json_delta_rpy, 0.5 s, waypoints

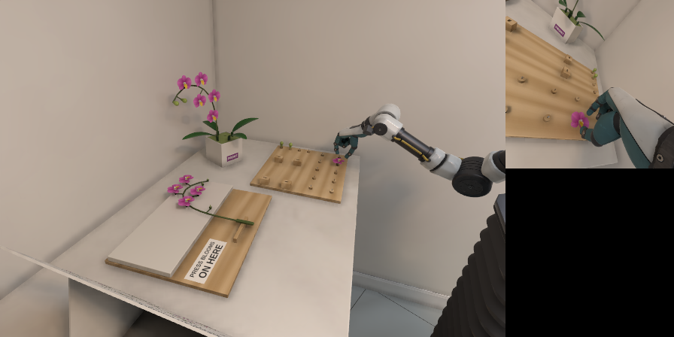R 585 -399 872, 13 -9 -99, 97 -20 15, 13, tips 15 27 124, 15 67 126, 6 44 74, -10 40 66, -21 39 59. Base. Camera 402 676 1333, 42 -78 -46, -87 -49 2

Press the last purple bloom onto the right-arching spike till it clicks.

{"arm": {"position": {"x": -0.3, "y": -1.8, "z": 1.2}, "rotation": {"roll": 3.7, "pitch": -0.1, "yaw": 0.0}, "thumb": {"thumb_x": 0.1, "thumb_y": 0.1, "thumb_z": 0.0}, "index": {"index_x": 0.1, "index_y": 0.4, "index_z": -0.1}, "middle": {"middle_x": -0.1, "middle_y": 0.2, "middle_z": -0.4}, "ring": {"ring_x": 0.0, "ring_y": 0.0, "ring_z": 0.1}, "little": {"little_x": 0.2, "little_y": 0.0, "little_z": 0.1}}}
